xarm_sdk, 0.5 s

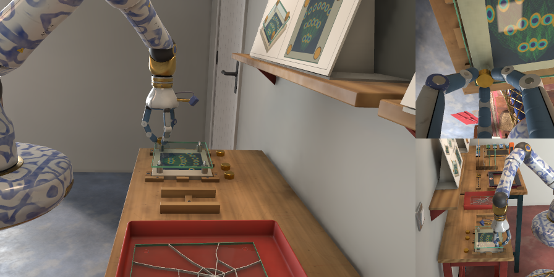R 435 234 52, 0 0 -100, -63 -78 0, 22, tips 0 -19 147, 17 10 147, -17 10 146. Base. Camera 462 -717 342, 11 95 -29, 99 -10 6
arm.set_servo_cartesian([434.6, 234.4, 52.4, 180.0, -0.2, -38.9])
arm.set_gripper_position(133)
arm.move_thumb(0.0, -18.6, 147.2)
arm.move_index(16.5, 9.6, 147.0)
arm.move_middle(-17.1, 9.7, 146.4)
base.move(0.0, 0.0, 0.0)

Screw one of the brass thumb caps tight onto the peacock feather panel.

arm.set_servo_cartesian([433.5, 234.3, 51.4, 180.0, -0.2, -97.6])
arm.set_gripper_position(28)
arm.move_thumb(0.0, -8.1, 142.7)
arm.move_index(3.6, 2.2, 140.4)
arm.move_middle(-5.3, 3.3, 141.0)
base.move(-0.1, -0.1, 0.0)
